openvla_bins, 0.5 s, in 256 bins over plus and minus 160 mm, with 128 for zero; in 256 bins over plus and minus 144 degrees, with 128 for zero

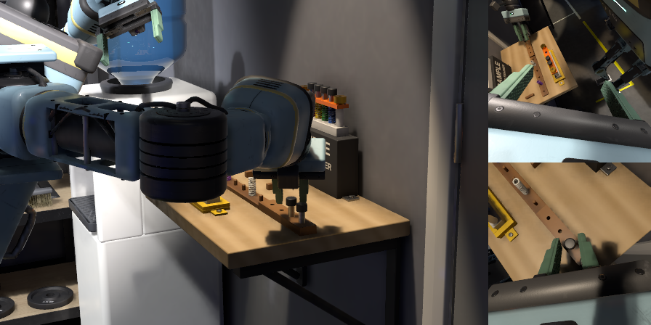R 77 54 1330, 8 61 78, 99 1 -11, 27. L -224 -228 1609, 15 79 -60, -91 35 24, 110. Camera 443, -2 -97 -25

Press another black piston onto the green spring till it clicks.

128 134 129 128 128 128 1 128 128 128 128 128 128 255
